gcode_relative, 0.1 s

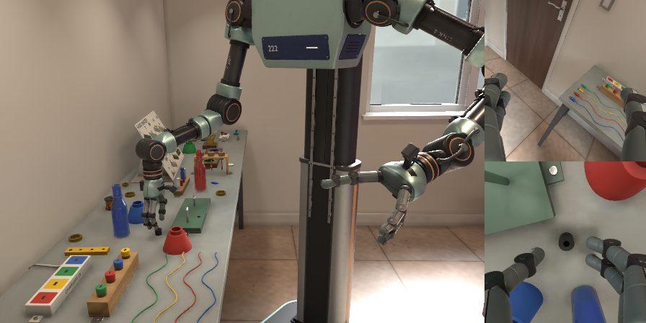R 428 -309 48, 0 0 -100, 88 48 0, 48, tips 0 -33 146, 12 32 147, -12 32 147. L 467 383 300, 88 -37 -29, -28 -91 32, 126, tips 0 75 145, 12 -74 147, -12 -74 147. Base. Camera 1073 667 577, -70 -65 -28, -67 74 -2

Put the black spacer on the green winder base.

T1 G91 G1 X-0.3 Y1.1 Z-4.9 A0.0 B0.0 C0.0 S37.0
T1 M100 (index) 0.0 -1.0 0.0
T1 M100 (middle) 0.0 -1.0 0.0
